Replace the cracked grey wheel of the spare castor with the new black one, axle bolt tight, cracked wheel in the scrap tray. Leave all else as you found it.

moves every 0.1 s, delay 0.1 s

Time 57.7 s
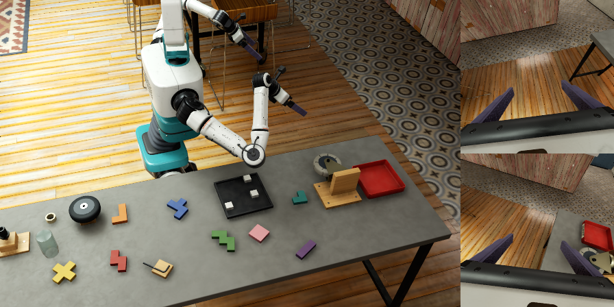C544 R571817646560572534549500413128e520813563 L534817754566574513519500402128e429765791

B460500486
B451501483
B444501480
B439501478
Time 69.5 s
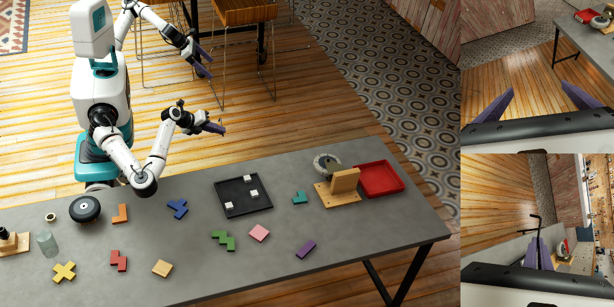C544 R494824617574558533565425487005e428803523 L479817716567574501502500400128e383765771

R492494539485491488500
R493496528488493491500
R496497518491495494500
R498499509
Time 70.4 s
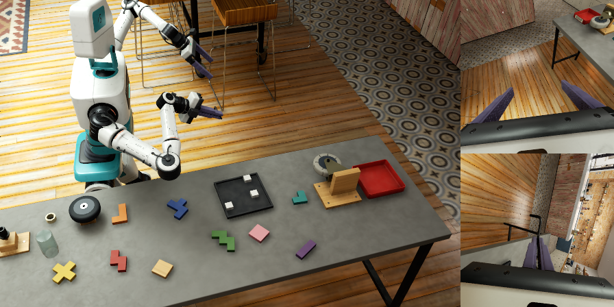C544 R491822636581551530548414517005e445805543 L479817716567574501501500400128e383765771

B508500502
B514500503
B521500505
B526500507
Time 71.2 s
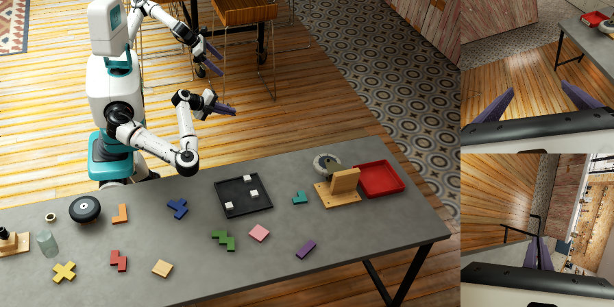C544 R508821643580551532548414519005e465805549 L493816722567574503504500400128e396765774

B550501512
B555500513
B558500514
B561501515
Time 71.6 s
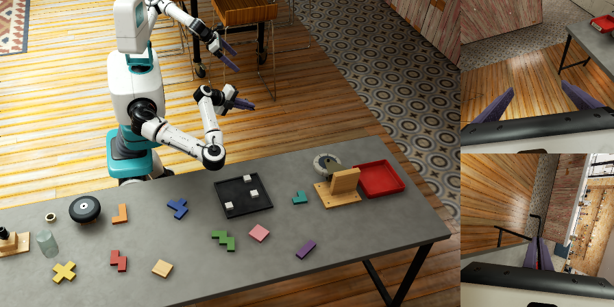C544 R532822653578551535547414521005e497805559 L515817732567574506509500400128e418765781

R500500500 B564501516
B567501517
B569501517
B571501517
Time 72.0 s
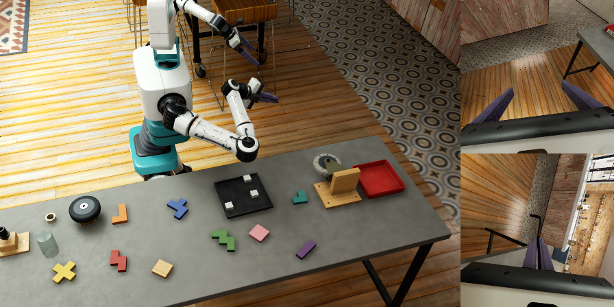C544 R556822665577551539546414523005e521805568 L535817743567574509513500401128e434765787

B572501517
B572501518
B572502518
B572502518
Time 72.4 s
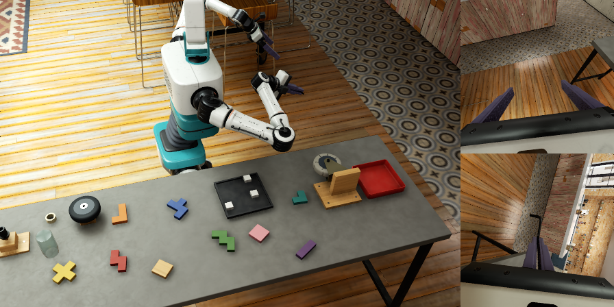C544 R586822682574551543545414525005e556805583 L561817758566574512518500402128e457765797

B572501517
B570501517
B568501517
B566501516
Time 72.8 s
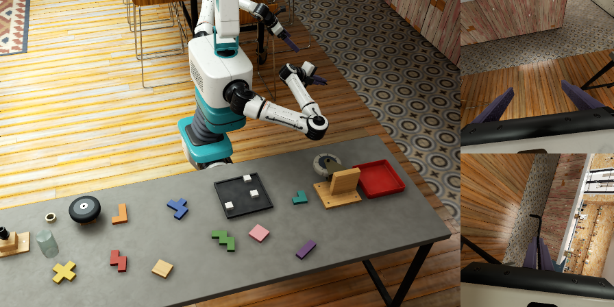C544 R615822700572551547543414528005e590805599 L585817775565574516524500403128e480765808

B563501515
B560501515
B557500514
B553500513
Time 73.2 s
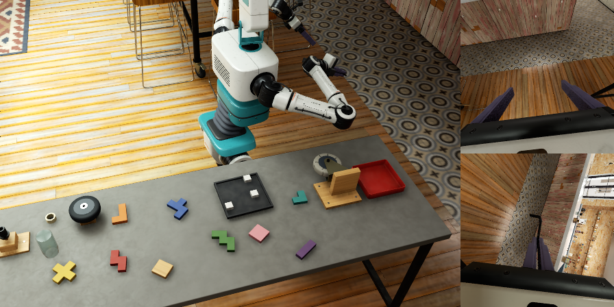C544 R642822719569551551542414530005e626805619 L609817793564574519529500404128e504765821

B548501512
B544501511
B539500509
B534500508
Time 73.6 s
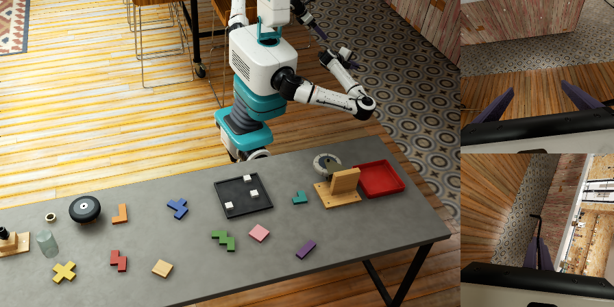C544 R660822733567551553541414531005e646805632 L623817805564574521532500405128e517765829

B529500507
B523500506
B517500504
B512500503
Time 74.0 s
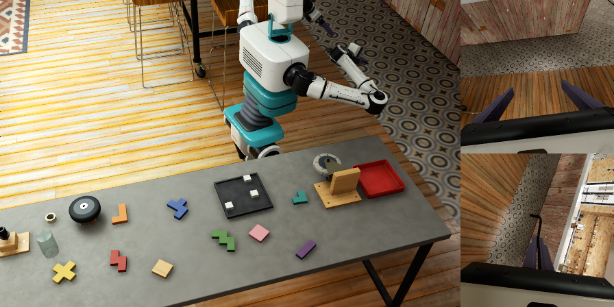C544 R670822741566551554540414532005e657805639 L632817813563574523534500406128e524765834

hold
B501500498
B500500493
B500500486
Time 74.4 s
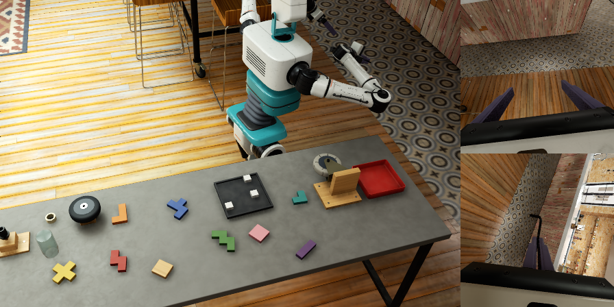C544 R671822742567551554540414532005e658805639 L634817813563574523534500406128e526765834

B500500479
R500500499 B501500472
L500500499 B501500466
L501500499 B500500460
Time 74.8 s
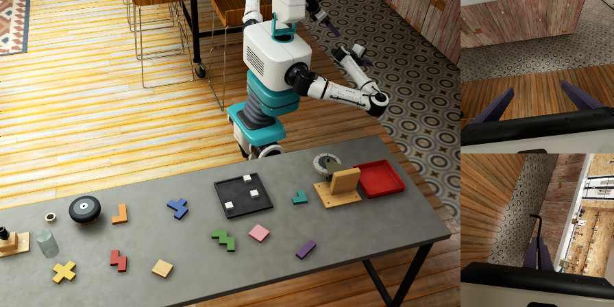C544 R673822734570551550542414530005e654805633 L640817808564574519528500404128e533765835

B500500454
R500500499 B500500448
B500500443
L501500500 B500500438
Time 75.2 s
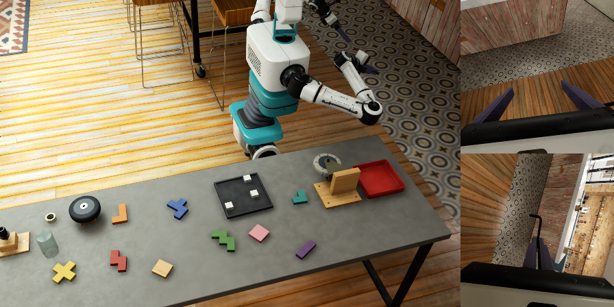C544 R677822716576551540545414524005e643805618 L654817793566574510515500401128e552765835

B501500433
L500500499 B501500429
B500500426
B500500424
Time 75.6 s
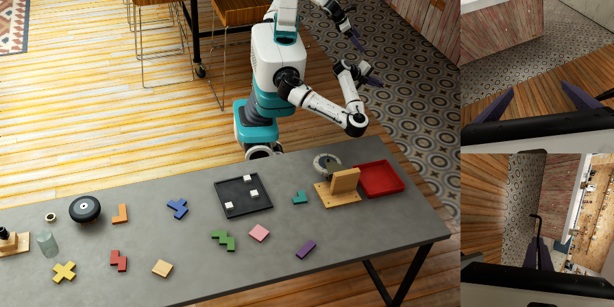C544 R677822688582551524549414514005e624805599 L671817769567574496494500400128e580765831

R500499499 B500500421
B500500419
B500500418
B501500418
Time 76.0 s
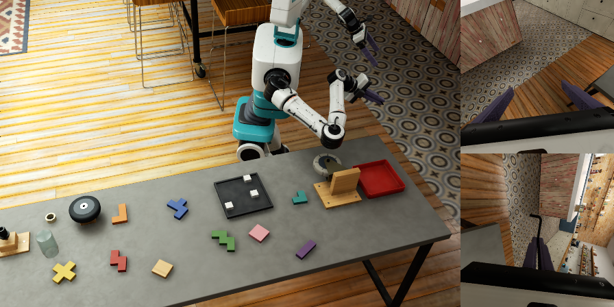C544 R670822657586551503551414502005e597805583 L683817736564574480471500404128e610765818

R499500500500501500500 L500500500 B501500418
B500500418
B500500419
B500500421
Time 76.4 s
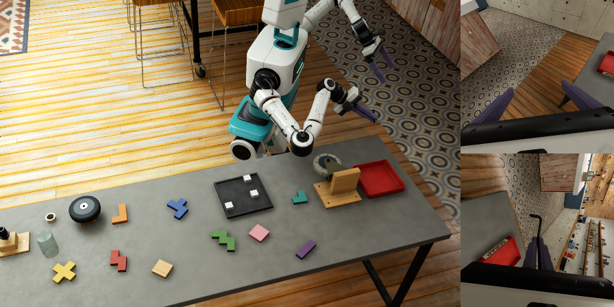C544 R655822626584551481550414488005e566805573 L688817700557574465447500415128e637765798

B500500423
R501500500 B500500426
B500500429
B500500433
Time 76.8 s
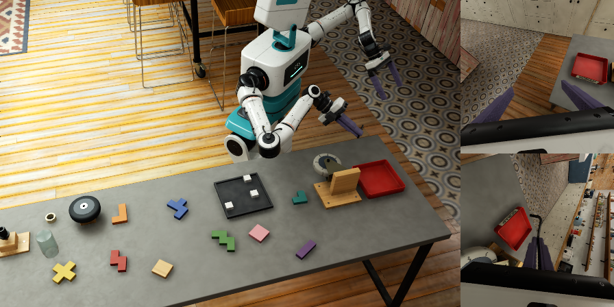C544 R631822600576551460545414475005e527805573 L682817662546574451427500432128e661765767

B501500438
R500500501 B501500443
B500500448
L500500501 B500500453
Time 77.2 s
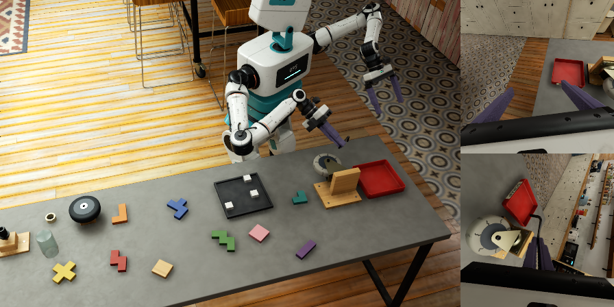C544 R610822586567551446540414467005e505805578 L672817637536574443415500447128e671765745

B500500459
R501500500 B500500465
B500500472
L501499501 B500500479
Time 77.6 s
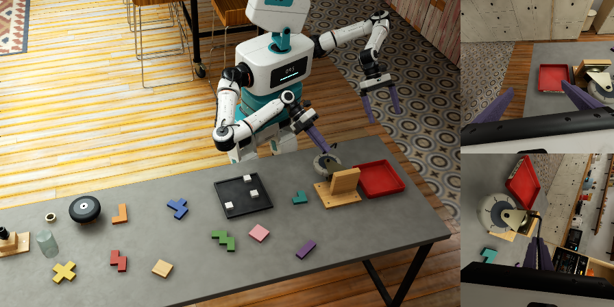C544 R597822579561551439536414463005e494805582 L664817624529574440410500456128e674765734

B500500486
R501500500500499500500 L501500501 B500500492
hold
hold
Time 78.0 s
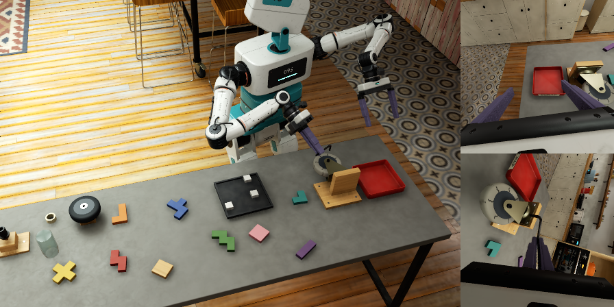C544 R591822577558551437534414462005e488805585 L661817618526574438408500461128e676765728

hold
hold
R503514504500499500500
R506527508500498500500
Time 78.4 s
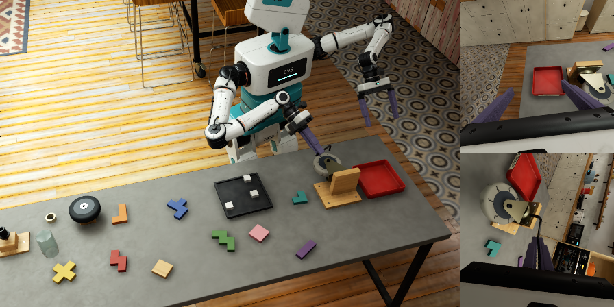C544 R592824577558552437535414462005e488806585 L661817618526574438408500461128e676765728

R506529509499498500500
R505525507
R503519504500499500500
R501514501
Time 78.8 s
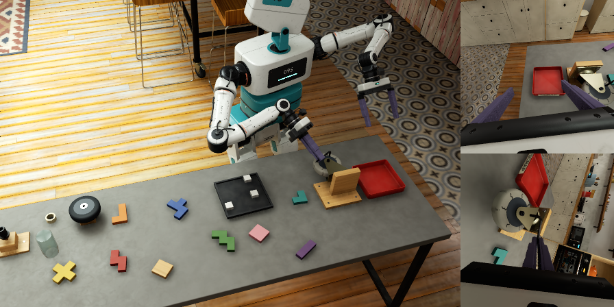C544 R594834580560551438535414463005e489811586 L661817618526574438408500461128e676765728

R500507500
R500502500
hold
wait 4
L495501498504508495460
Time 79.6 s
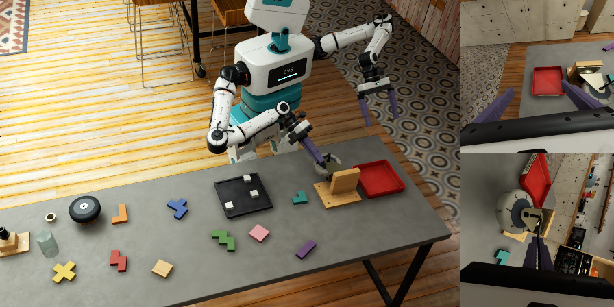C544 R594837580560551438536414463005e488813586 L661817618526574438408500461128e676765728

L490502496509516489460
L485502493514524484460
L481503492517530480460
L479504492517534480460e492486473
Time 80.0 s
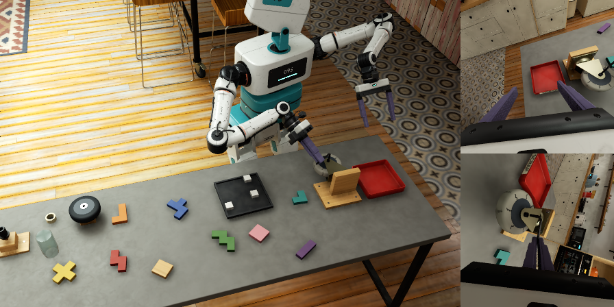C544 R594837580560551438536414463005e488813586 L657817617524578442403518483095e674761723

L479504492517535481460e493489474
L479504492517536482460e491489474
L479503491516537483460e490490474
L479503492516537484460e491493474
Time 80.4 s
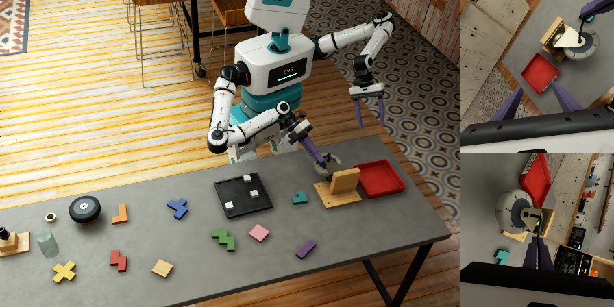C544 R594837580560551438536414463005e489813586 L646819613520586453424544548058e669754708

L479503492515538485476e490494474
L480504492515539486500e490497475
L480503492514538487500e491500475
L484502493510531491500e498511478
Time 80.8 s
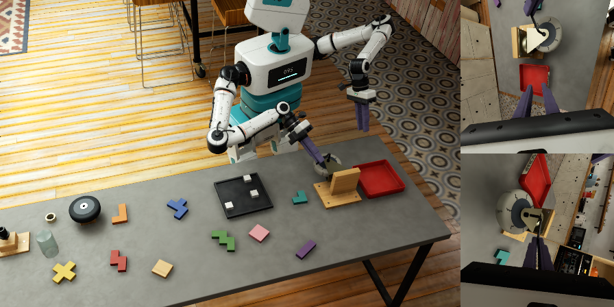C544 R594837580560551438536414463005e488813586 L637821609516592464475539588024e665752697

L488502495507523494500e507529479
L493502498505515496500e511539481
R500500500 L497501499502507498500e507526489
hold
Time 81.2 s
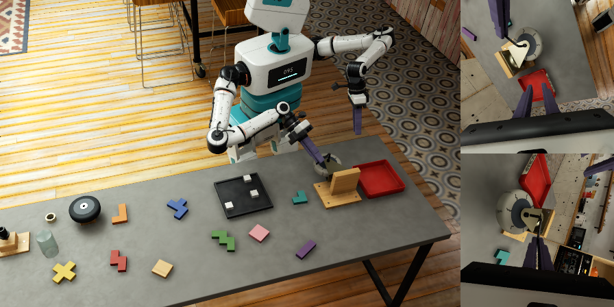C544 R594837580560551438536414463005e488813586 L632821607513594469507531595024e668765689

L500499500500500500500
hold
hold
hold
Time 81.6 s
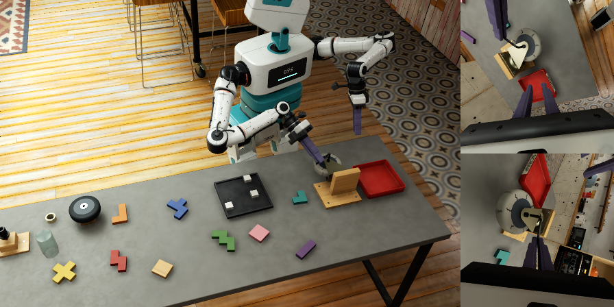C544 R594837580560551438536414463005e488813587 L632821607513594469507531595024e668765689

hold
L502500501
L506498502500499499500
L511496504500499497500
L514494505500498497500e500492508
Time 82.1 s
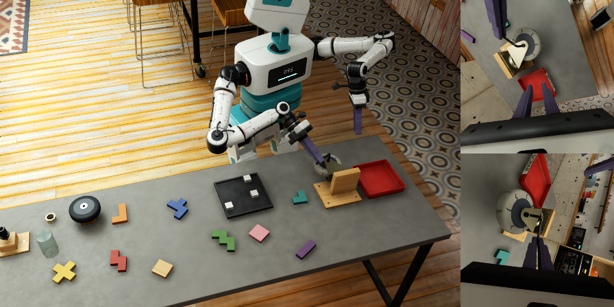C544 R594837580560551438536414463005e488813587 L634821608514594469507531595024e668764690

L518492506500498496500e500489511
L522490508500497495500e500488513
L525489510500496495500e501488515
L528487513501496495500e501488517
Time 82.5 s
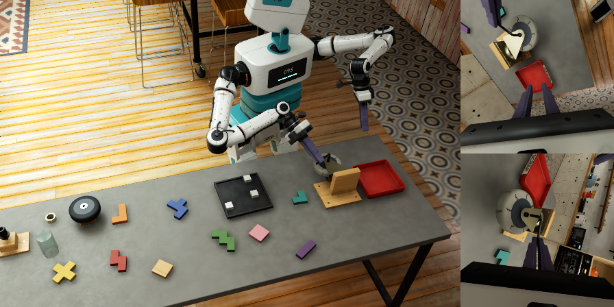C544 R594837580560551438536414463005e488813586 L643817611522593469505530595024e668759696

L530485515501496494500e500486520
L533484518500495494500e499485523
L534482521500494494500e499486526
L535481524501494495500e498487527
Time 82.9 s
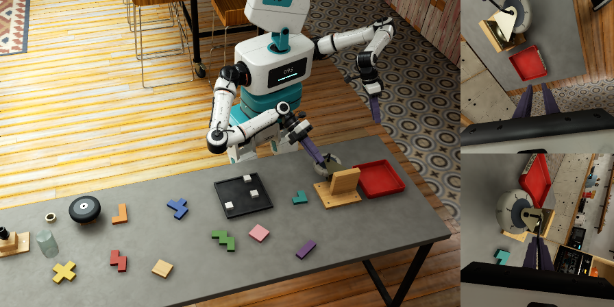C544 R594837580560551438536414463005e488813587 L657810618531591471501530595024e668753706

L536481527501493495500e498488529
L537480531500493495500e497489532
L535480534500493496500e497491534
L533481536500492498500e496493534
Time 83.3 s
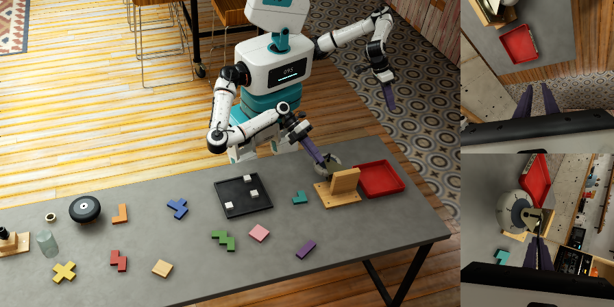C544 R594837580560551438536414463005e488813587 L673802631540588475493530595024e668749721

L531484538500492499500e495496535
L529486540500493499500e495500536
L526489541500493500500e495503536
L522493540499494502500e495506536
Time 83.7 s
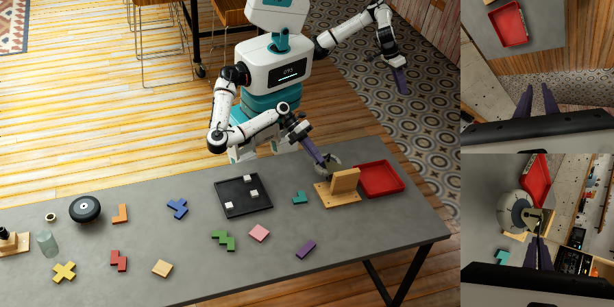C544 R594837580560551438536414463005e488813586 L685795645543587478485531594024e666748733

L518496539498495504500e496510535
L514500537498496505500e497514533
L510504534498497506500e497517530
L506507530498499506500e497519527
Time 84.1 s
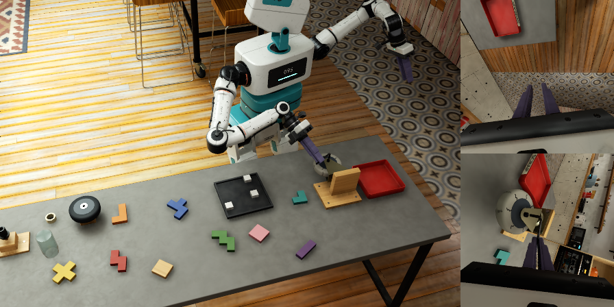C544 R594837580560551438536414463005e488813587 L694794664539590478475533591024e665756753

L505509525498502505500e498521524
L505512521499505503500e500524520
L503514516500508501500e502526516
L500515510500511501500e502525512
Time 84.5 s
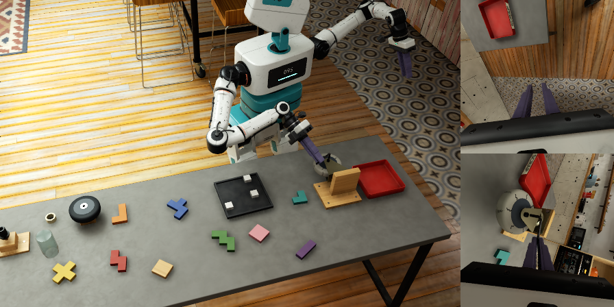C544 R594837580560551438536414463005e488813586 L696797674532591474476534591024e665764761

L497516504500512501500e503525508
L494516499500513501500e505525503
L492514494500515500500e507526499
L490513490500516499500e508524495
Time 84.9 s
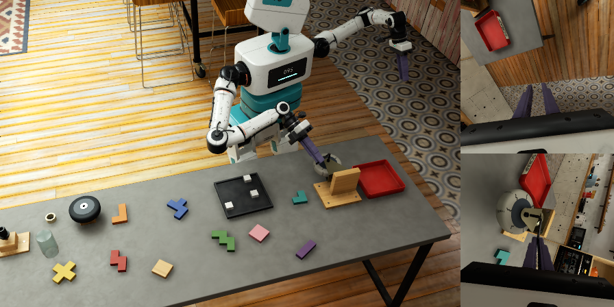C544 R594837580560551438536414463005e488813587 L694805676524591467496535594024e667779764

L487511487500517498500e508521493
L485509484499518498500e509519490
L485507481499518497500e509518486
L484505480500518496500e510517483
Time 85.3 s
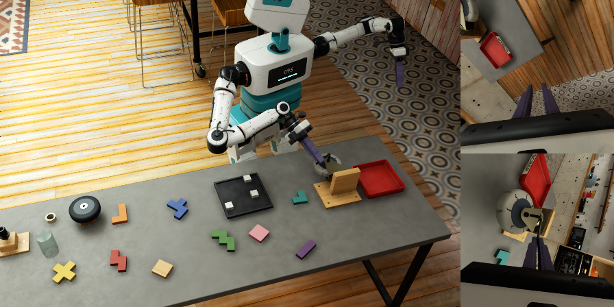C544 R594837580560551438536414463005e488813586 L688810669517590460522536591024e671788759

Re499499500 L482502479500518495500e510511482
L482499479500518494500e509507482
Re499499499 L482497480500518493500e508505481
L483498481501517493500e508503482
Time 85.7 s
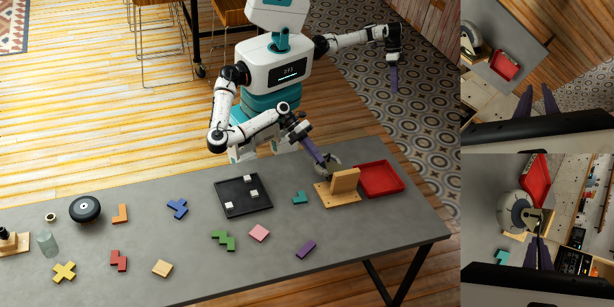C544 R594837580560551438536414463005e488813587 L682810661514589456546533582024e674792753

Re500499499 L484496482501516493500e507500481
L484496483501515492500e507498483
Re501500500 L485494485501514492500e505496484
L486494487501513493500e503495486
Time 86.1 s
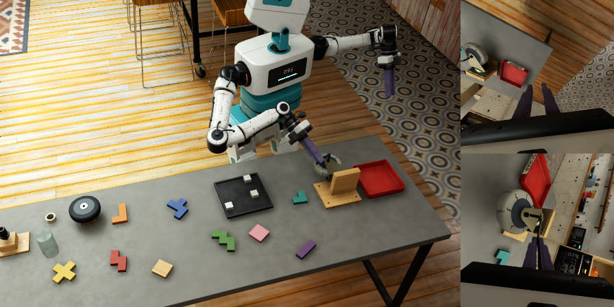C544 R594837580560551438536414463005e488812586 L674809653513588455569525568024e677792745

L487495489501512493500e503495487
Re499499499 L489496490501511493500e503494488
L490495492501510493500e502494491
Re501503501 L491495493501509494500e501494490
